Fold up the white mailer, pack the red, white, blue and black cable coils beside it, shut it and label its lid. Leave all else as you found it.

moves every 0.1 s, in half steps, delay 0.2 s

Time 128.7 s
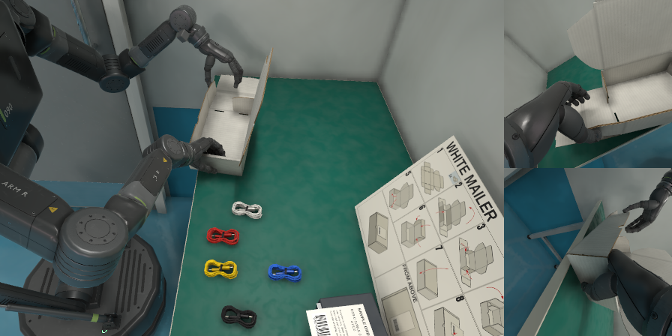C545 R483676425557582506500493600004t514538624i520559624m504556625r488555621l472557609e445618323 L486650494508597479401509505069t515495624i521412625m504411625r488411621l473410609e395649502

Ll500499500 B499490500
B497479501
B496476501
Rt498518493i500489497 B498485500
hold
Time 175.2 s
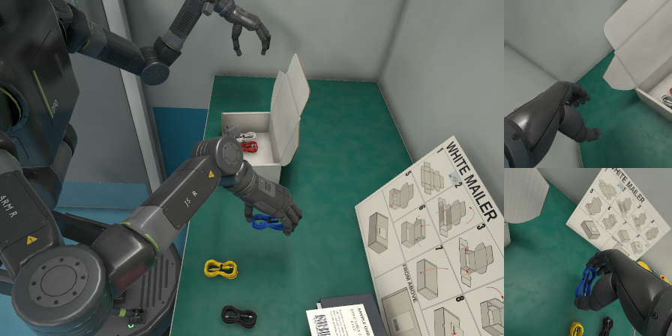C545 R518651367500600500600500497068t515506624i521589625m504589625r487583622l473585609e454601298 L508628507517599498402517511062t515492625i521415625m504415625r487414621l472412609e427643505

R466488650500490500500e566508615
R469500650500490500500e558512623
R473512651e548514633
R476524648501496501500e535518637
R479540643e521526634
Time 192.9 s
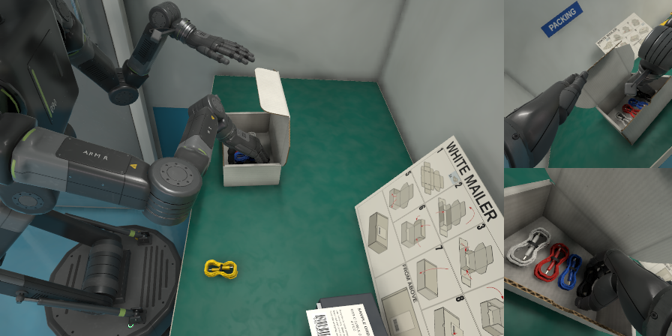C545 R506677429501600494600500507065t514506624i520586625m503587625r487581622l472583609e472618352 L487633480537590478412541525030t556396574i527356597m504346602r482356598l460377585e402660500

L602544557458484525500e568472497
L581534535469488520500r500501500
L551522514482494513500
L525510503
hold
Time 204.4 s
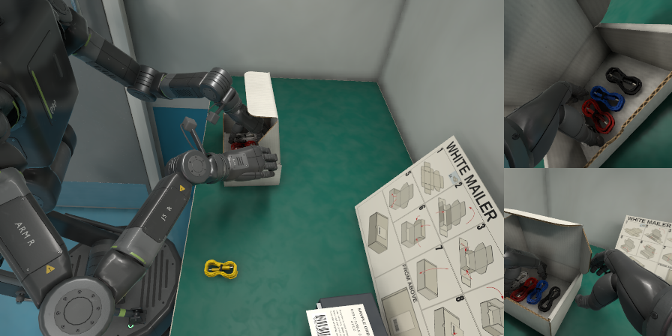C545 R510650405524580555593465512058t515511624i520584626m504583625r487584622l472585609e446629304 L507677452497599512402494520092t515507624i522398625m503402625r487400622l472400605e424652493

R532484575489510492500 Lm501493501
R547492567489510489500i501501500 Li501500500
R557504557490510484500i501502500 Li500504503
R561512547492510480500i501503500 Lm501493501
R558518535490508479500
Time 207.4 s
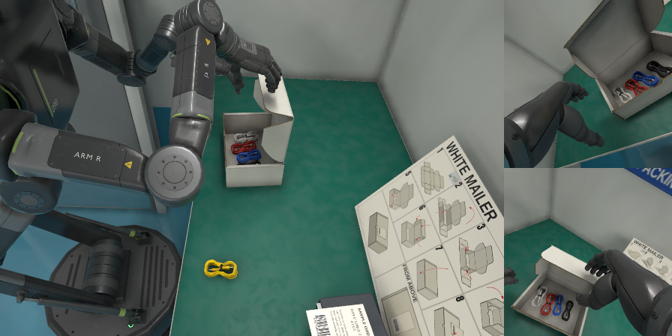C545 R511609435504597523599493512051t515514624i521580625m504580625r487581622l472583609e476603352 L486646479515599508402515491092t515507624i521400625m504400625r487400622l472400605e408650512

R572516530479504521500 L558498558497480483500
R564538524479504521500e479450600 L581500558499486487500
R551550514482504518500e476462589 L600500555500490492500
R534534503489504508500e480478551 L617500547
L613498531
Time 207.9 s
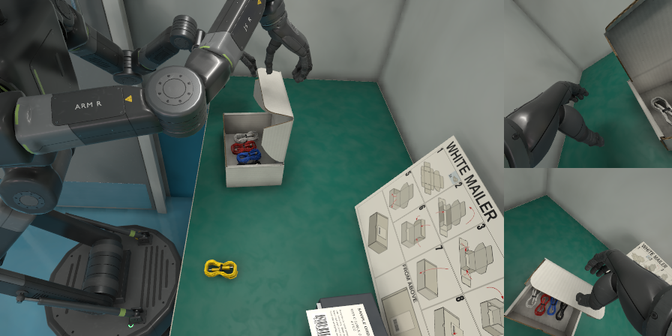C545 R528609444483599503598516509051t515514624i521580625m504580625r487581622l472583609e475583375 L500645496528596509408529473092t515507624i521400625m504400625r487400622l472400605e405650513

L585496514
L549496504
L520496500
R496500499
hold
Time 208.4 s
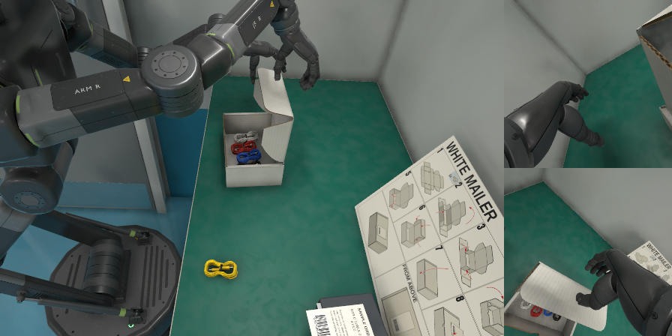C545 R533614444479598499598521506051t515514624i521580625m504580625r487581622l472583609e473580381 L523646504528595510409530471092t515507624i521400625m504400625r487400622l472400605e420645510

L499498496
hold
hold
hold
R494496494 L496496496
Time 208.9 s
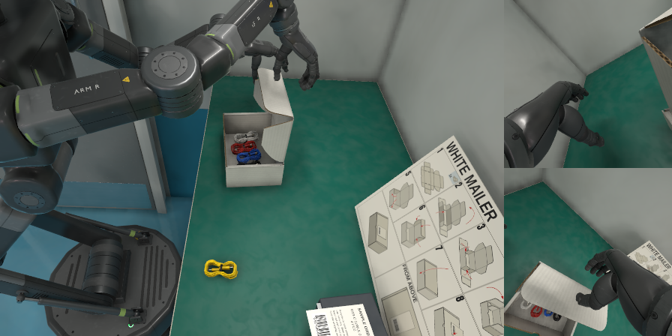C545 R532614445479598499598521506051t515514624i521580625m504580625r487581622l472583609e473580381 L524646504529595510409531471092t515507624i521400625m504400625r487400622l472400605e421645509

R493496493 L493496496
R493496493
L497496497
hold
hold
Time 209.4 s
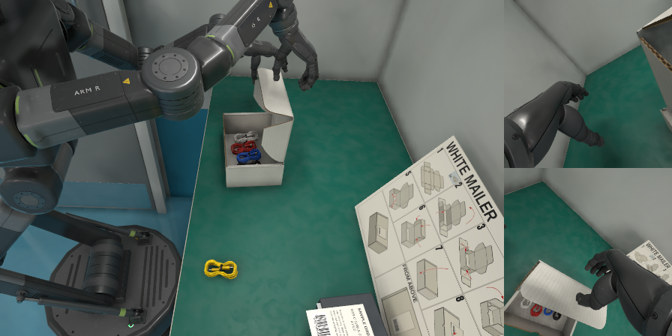C545 R532614444480598499598521506051t515514624i521580625m504580625r487581622l472583609e473580380 L524646503529595510409531471092t515507624i521400625m504400625r487400622l472400605e420645509

R489514494500498500500e504508484
R477530494e509508469
R469542491501498499500e514512460
R466540491501498496500
R459538493501498490500
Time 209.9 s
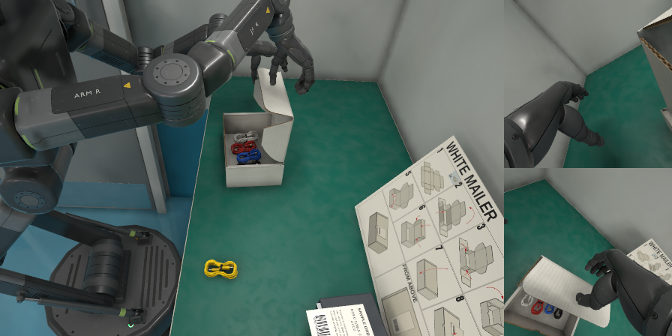C545 R529618444480598498598520507051t515514624i521580625m504580625r487581622l472583609e474581377 L524646504529595510409531471092t515507624i521400625m504400625r487400622l472400605e421645509

R451536493500498483500
R445534493501500479500t499500500
R443534491503500477500
R445536493503500477500
R445536493501500476500
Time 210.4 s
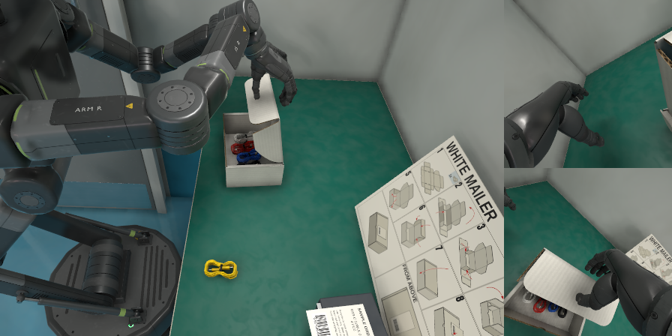C545 R519627442492600499599508508052t515513624i521580625m504580625r487581622l472583609e477587365 L524645503529595510409531471092t515507624i521400625m504400625r487400622l472400605e421645509

R446538494501500470500e501518479
R448542493503500466500e500518486
R448546493503500463500
R451546493503500460500
R459542496503500463500
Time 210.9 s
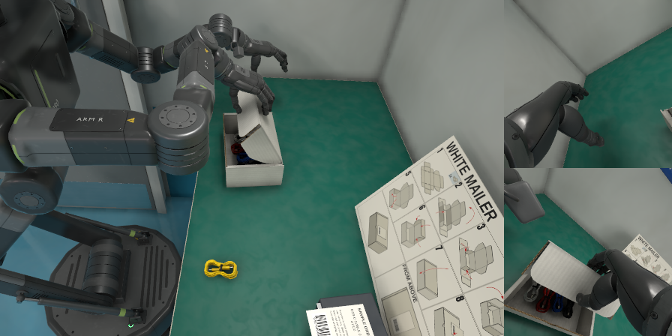C545 R507636441516599501598484508052t515513624i521581625m504581625r487581622l472583609e477592359 L524645503529595510409531471092t515507624i521400625m504400625r487400622l472400605e421645509

R470534496503500472500
R483520497503500483500
Rt500501500
R499502499499500499500i500499500
Rm500499501
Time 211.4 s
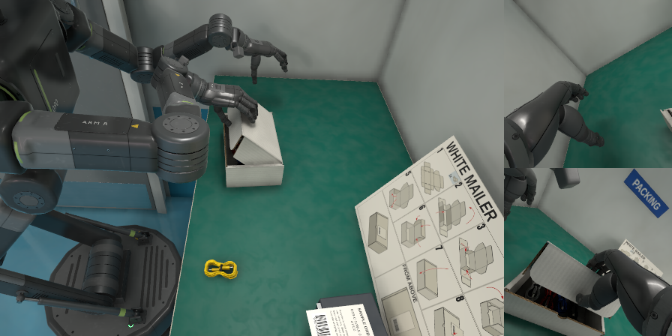C545 R501643441539592504592461508054t515512624i521581625m504581625r487581622l472583609e477598360 L524646503529595510409531471092t515507624i521400625m504400625r487400622l472400605e421645509

Rt500502500i500498500
R494512497500500494500
R484532496501500482500
R476550496501498473500m499498500e493530521
R475556497501498473500e491534525
R480544497500500489500t500503500m500498499e494526517
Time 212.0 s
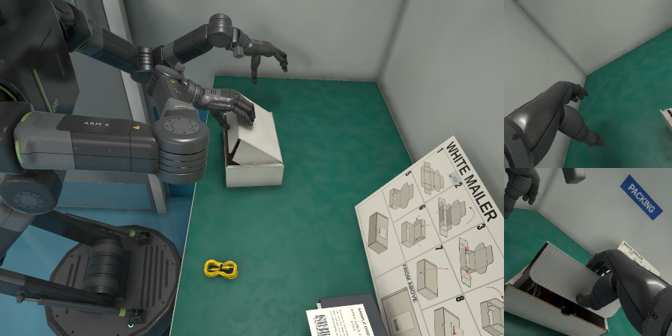C545 R499647441546589505588454508054t515512624i521581625m504581626r487581622l472583609e476600361 L524645503529595510409531471092t515507624i521400625m504400625r487400622l472400605e421645509

R487526499499500513500e497514503
R494508500496500533500t500502500
R494502500496500541500t500499500
R494502500496500544500
R494504500497500542500
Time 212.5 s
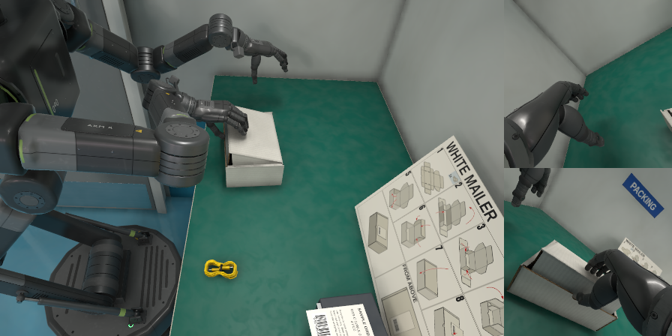C545 R495655440542591504590458509050t515515624i521580625m504581625r487581622l472583609e475605363 L524645503529595510409531471092t515507624i521400625m504400625r487400622l472400605e421645509

R499504499496500541500e503494489
R499506499496500541500i500501500m500497500
R501506499497500540500i500501500
R501506499497500537500
R501510499497500528500
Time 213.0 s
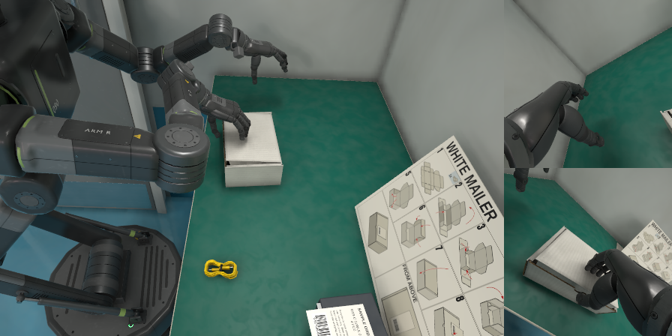C545 R493656441508600501599492509052t515514624i521580625m504581625r487581622l472583609e476604359 L524646503529595510409531471092t515507624i521400625m504400625r487400622l472400605e421645509

R500516497499500518500
R500516497499500510500m500501500
Ri500499500
R497514497m500502500
hold
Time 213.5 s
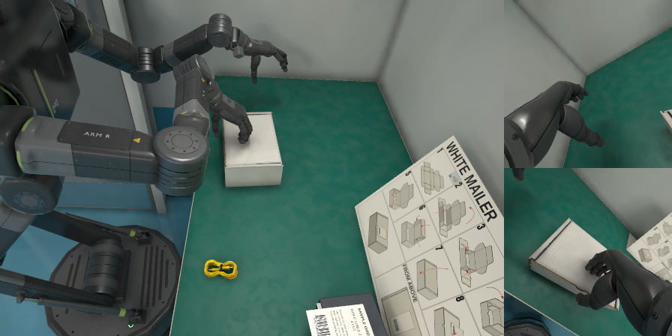C545 R494658441491600500599509509051t515514624i521580625m504579625r487581622l472583609e476605359 L524645503529595510409531471092t515507624i521400625m504400625r487400622l472400605e421645509

R496512496
hold
R496506496i501500501m500502501
R496498496
R496492496
R497484497
R494468497e503478500
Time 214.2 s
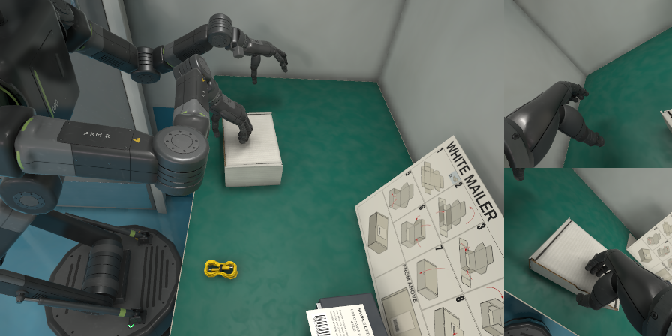C545 R493658441491600499599509509052t515514624i521581625m504580625r487581622l472583609e476605359 L524646503529595510409531471092t515507624i521400625m504400625r487400622l472400605e421645509

R494454492m500499500e504470493
R496448465501500496500
R501450431501500490500
R507462397501500484500
R511474376501498482500e489484376
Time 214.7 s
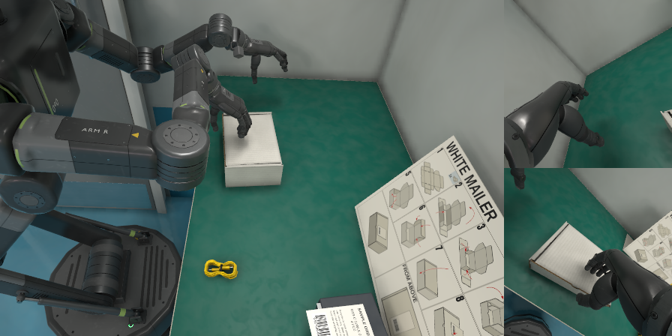C545 R493651439491600499599510509052t515514624i522580626m504580626r487581622l472583609e476601357 L524645504529595510409531471092t515507624i521400625m504400625r487400622l472400605e421645509

R511486367503498480500e476488366
R511490364503498480500e462492360
R511494367501500482500e451494363
R511496367501500482500e436494366
R513498366501500482500
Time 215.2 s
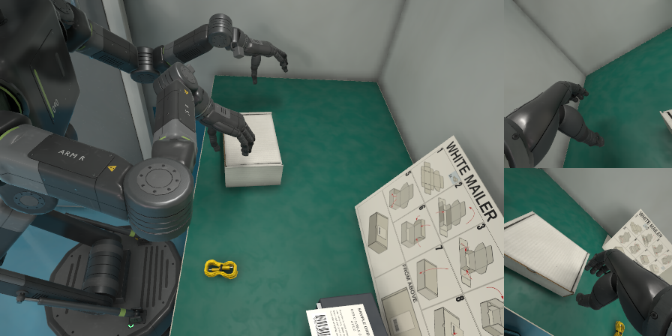C545 R496645410506600501599494510052t515514624i522580626m504580626r487581622l472583609e472597328 L524645503529595510409531471092t515507624i521400625m504400625r487400622l472400605e421645509

R513500366501498482500
R514502364501500482500
R516502366501500482500
R516502366501500482500
R516502368503498480500
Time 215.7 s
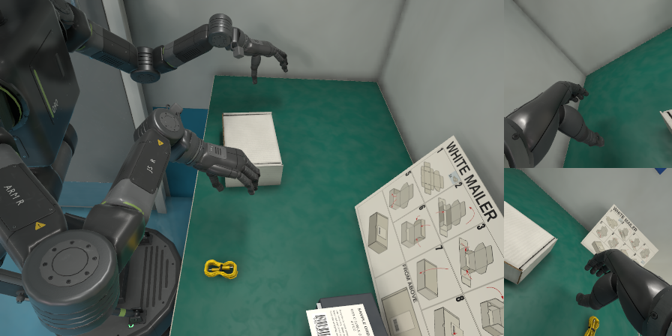C545 R500644378521598503597479511052t515514624i522580626m504580626r487581622l472583609e452597296 L524645503529595510409531471092t515507624i521400625m504400625r487400622l472400605e421645509

R519504368503500480500
R519506368503500480500
R520506370501500482500
R521508368501500482500
R524508371501500484500
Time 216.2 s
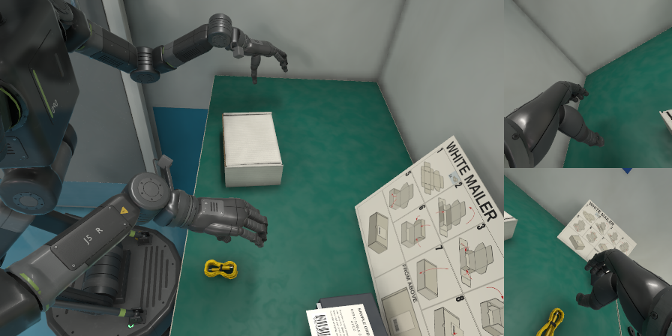C545 R505646346537593505592463511052t515514624i522580626m504580626r487581622l472583609e421593277 L524645503529595510409531471092t515507624i521400625m504400625r487400622l472400605e421645509

R528512373501498490500
R538516380
R545520393500500497500
R534512432
R517504472
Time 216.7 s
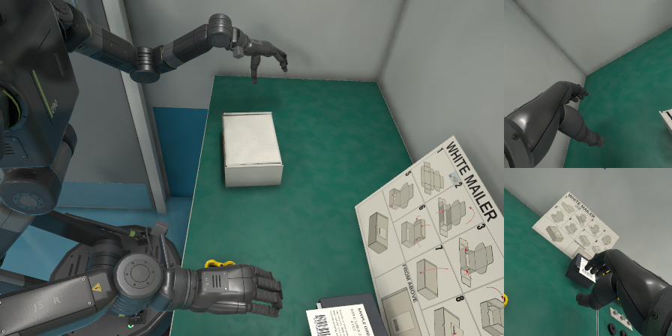C545 R512649314546589506588454511052t515514624i522580626m504580626r487581622l472583609e405588273 L524645503529595510409531471092t515507624i521400625m504400625r487400622l472400605e421645509

hold
hold
hold
hold
hold
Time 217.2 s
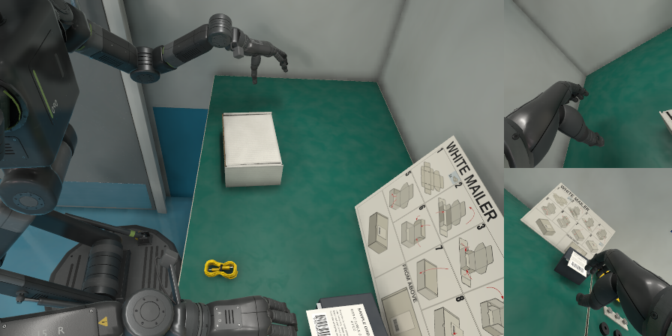C545 R516650305547588506588453511052t515514624i522580626m504580626r487581622l472583609e406589273 L524645503529595510409531471092t515507624i521400625m504400625r487400622l472400605e421645509

hold
hold
R500496506
R500496508
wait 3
R507506501501500493500t500505500i499495500m500494500r500495500l500496500
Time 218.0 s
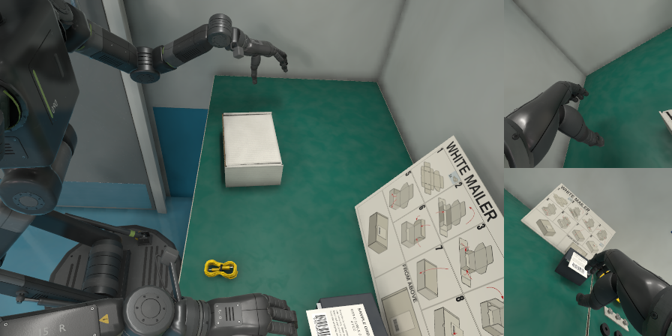C545 R517650306547588506587453511052t515514624i522580626m504580626r487581622l472583609e406589273 L524645503529595510409531471092t515507624i521400625m504400625r487400622l472400605e421645509

R513512501503500486500
R517516503501500482500t500505500i500495500m500494500r500495500l500496500
R518516504503500480500t500504500i500494500m500494500r500494500l500496500
R520518506503500477500t500504500i500494500m500494500r500494500l500496500
R527526507503500469500t500504500i500494500m500494500r500494500l500496500
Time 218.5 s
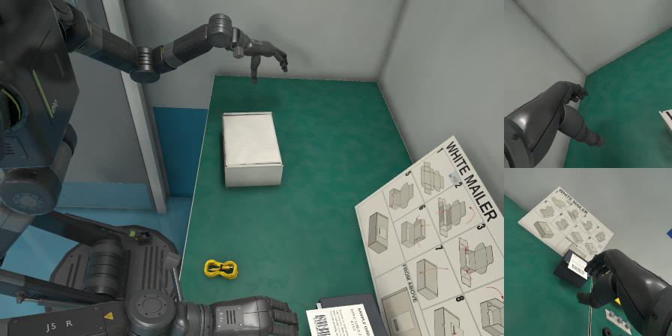C545 R519652306553585507584447510042t515518624i521575626m504574626r487576622l472579609e408590273 L524645503529595510409531471092t515507624i521400625m504400625r487400622l472400605e421645509

R535534510504500462500t500504500i500493500m500494500r500494500l500496500e565528517
R541536513506498460500t500504500i500493500m500494500r500494500l500496500e579532526
R544528513506498463500t500505500i500493500m500494500r500494500l500495500
R542520511504500470500t500505500i500493500m500494500r500494500l500495500
R541514510503500480500t500505500i500493500m500494500r500494500l500495500
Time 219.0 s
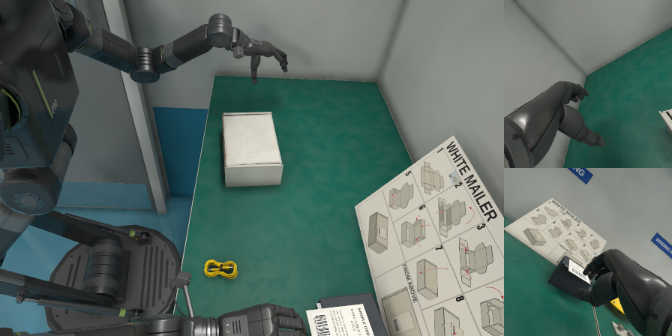C545 R527659307573568509567427508027t515523625i521565626m504565626r487567622l472573609e421596277 L524645503529595510409531471092t515507624i521400625m504400625r487400622l472400605e421645509

R538504507t500505500i500493500m500494500r500494500l500495500
R535500504t500505500i500493499m500494499r500494499l500495500
R523498503t500505500i500493499m500493499r500494499l500494500
Rt500505500i500499500m500499500r500494500l500494500
Rt500505500r500495500l500494500
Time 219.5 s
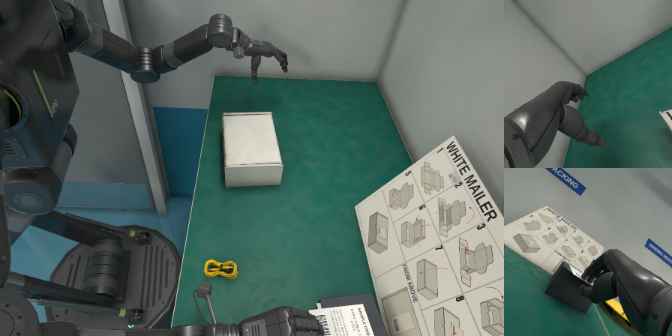C545 R538662309582556511556417507010t515531625i521555626m504556626r487558622l472565609e433602283 L524645503529595510409531471092t515507624i521400625m504400625r487400622l472400605e421645509

R499502501500500500500t500506500i500501500m500501500l500494500
Rt500506500l500494500
Rt500505499i500495499m500497499l500492500
Rt501509496i499492497m500496498r501498499
Rt501515494i499490496m501494497r501497499
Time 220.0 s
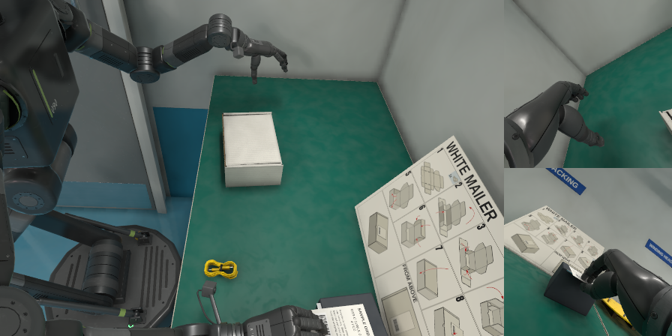C545 R539662309582556511555417507003t515536625i521554626m504555626r487552622l472556610e433602283 L524645503529595510409531471092t515507624i521400625m504400625r487400622l472400605e421645509

hold
Rt501513495r500498499
Rm500495498
R499496501t501511496
R496482501
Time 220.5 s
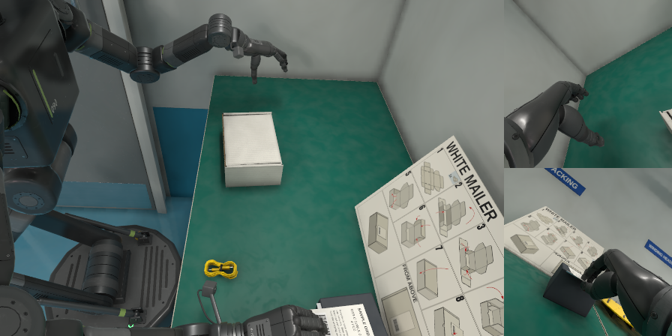C545 R539661310583555511555416507000t515539624i521553625m505554625r488551622l472550610e434602283 L524645503529595510409531471092t515507624i521400625m504400625r487400622l472400605e421645509

R494468500
R492458500
R486448500
R484438499
R486432500
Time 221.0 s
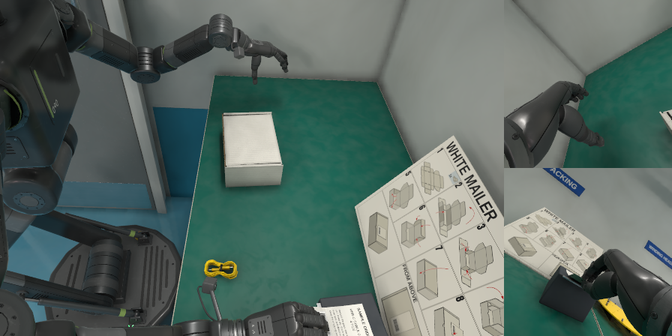C545 R539657310582556511555417507000t515541623i521551625m504552625r488550621l472550610e431600281 L524646503529595510409531471092t515507624i521400625m504400625r487400622l472400605e421645509

R489432500
R483432511
R475434534
R469442562
R466454588
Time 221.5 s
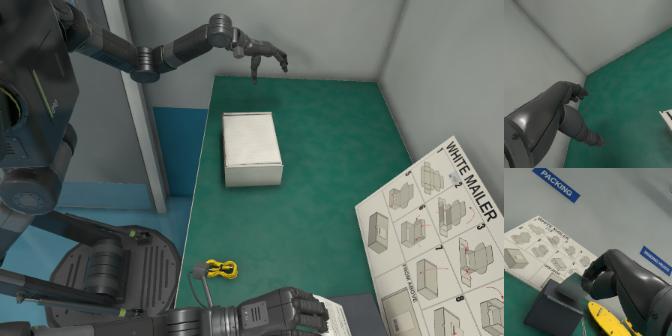C545 R536642309582556511556417507000t515541623i521551625m504552625r488549621l472550610e422595277 L524645503529595510409531471092t515507624i521400625m504400625r487400622l472400605e421645509

R469470602500502500500
R470478609e528502509
R472484610e544502516
R472486610
R472488613
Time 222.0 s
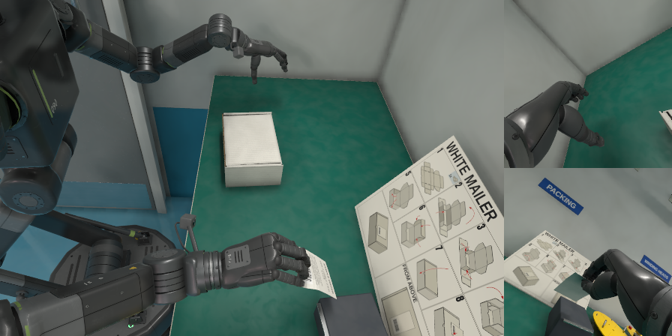C545 R528632329582556510556417506000t515541623i521551625m504552625r488549621l472550610e421593277 L524645503529595510409531471092t515507624i521400625m504400625r487400622l472400605e421645509

R473490612
R473490612e576514543
R474492610e582518554
R473494612499502499500e588520562
R474494613e589524572
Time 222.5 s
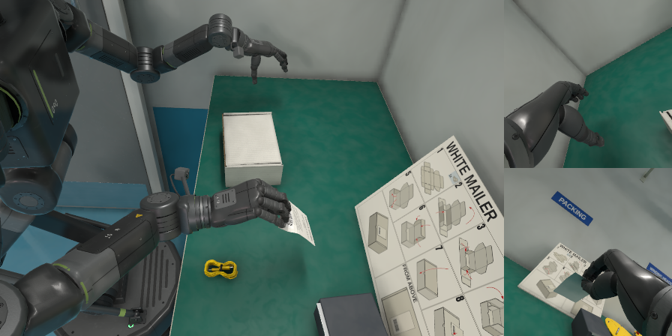C545 R522630356582556510556417506000t515541623i521551625m504552625r488549621l472550610e436596283 L524645503529595510409531471092t515507624i521400625m504400625r487400622l472400605e421645509

R474496613e588524582
R474496610e581526589
R473498612e575528598
R474498610e566530603
R474498610500502500500e559530610
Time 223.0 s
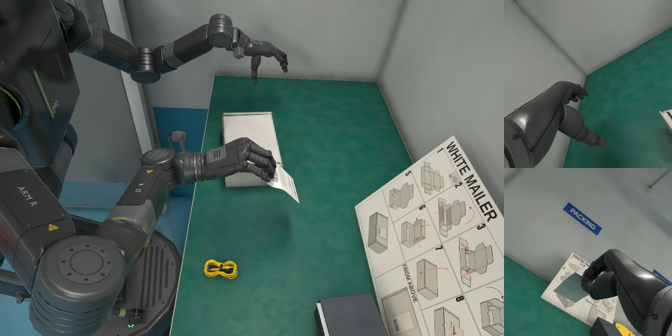C545 R516629383583556509555417506000t515541623i521551625m504552625r488549621l472550610e456601301 L524645503529595510409531471092t515507624i521400625m504400625r487400622l472400605e421645509

R474500610e551530616
R474502610t502509497i500491497l500499500e542528619
R474504610e531528619
R476506609e521528620
R477512607e511528616
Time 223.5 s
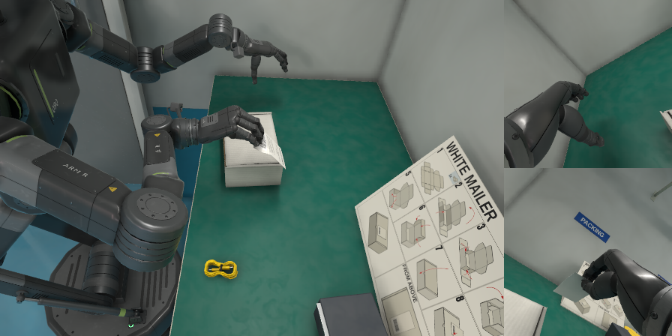C545 R511630410583556508556417506000t515541623i521551625m504552625r488549621l472550610e470608328 L524646503529595510409531471092t515507624i521400625m504400625r487400622l472400605e421645509

R479516595e501532600
R482516572e490540575
R487512544e487538544
R494506517
R497500503
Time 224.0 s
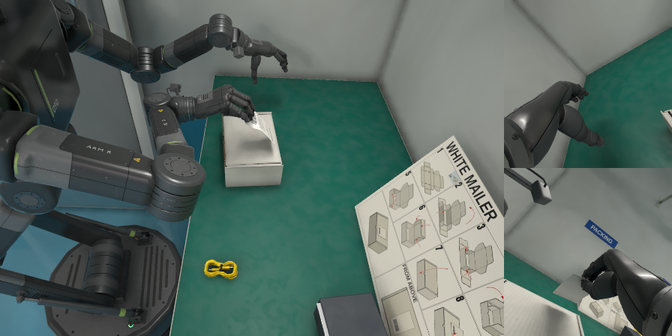C545 R506633435583556508556417506000t516540623i522551625m504552625r488549621l473549610e473616353 L524646504529595510409531471092t515507624i521400625m504400625r487400622l472400605e421645509

hold
hold
hold
R499498499500502500500
R500504497
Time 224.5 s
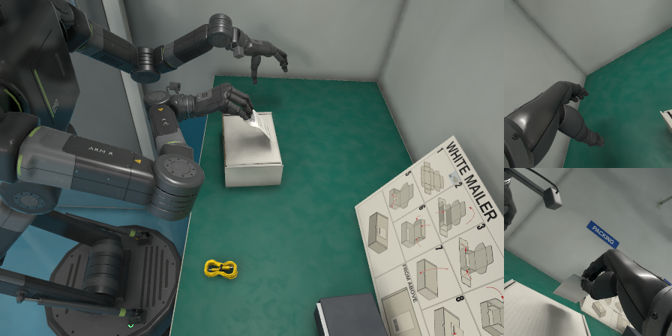C545 R505634437583556508556417506000t516540623i522551625m504552625r488549621l473549610e472619355 L524645503529595510409531471092t515507624i521400625m504400625r487400622l472400605e421645509

R499520499e486530497
R497532497e477548491
R497540497e473558490
R494538497e476548493
R487536496e477542494
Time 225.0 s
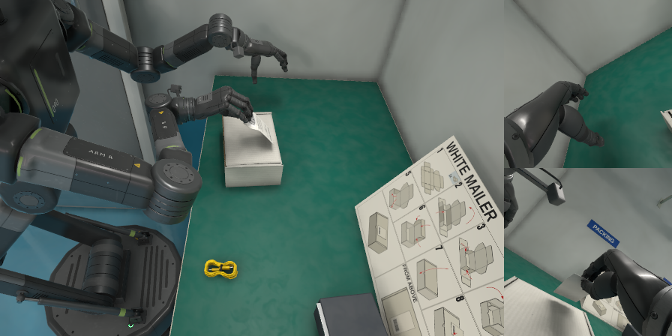C545 R505637437582556507556417505000t516540623i522551625m504552625r488549621l473549610e470624355 L524645504529595510409531471092t515507624i521400625m504400625r487400622l472400605e421645509

R480534497e475542494
R476532496e473542496
R476532496e475538497
R476532496e470538496
R479534496e470538496
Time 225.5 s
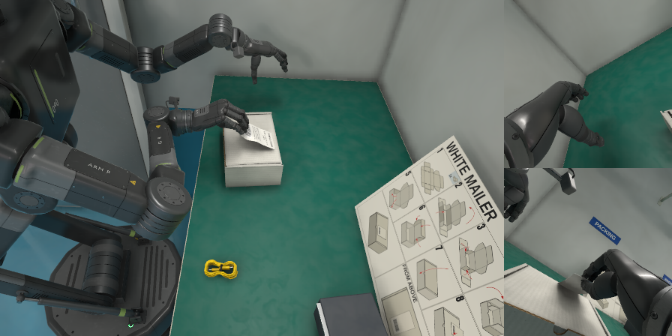C545 R502647437583556507556417506000t516540623i522550625m504552625r488549621l473549610e463635354 L524646503529595510409531471092t515507624i521400625m504400625r487400622l472400605e421645509

R482534496
R486528497
hold
R496502499
hold
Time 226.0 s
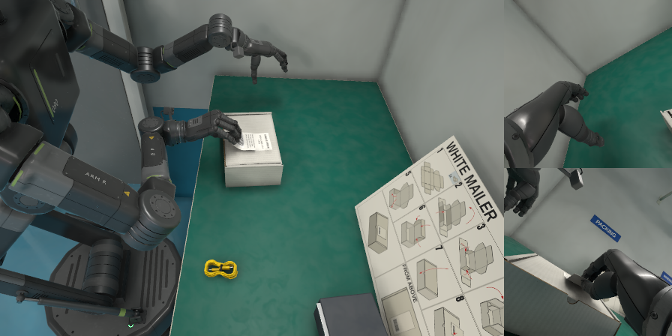C545 R498655436583556507556417505000t516540623i522551625m504552625r488549621l473549610e458642353 L524646503529595510409531471092t515507624i521400625m504400625r487400622l472400605e421645509

hold
hold
hold
R500498494
R499498493
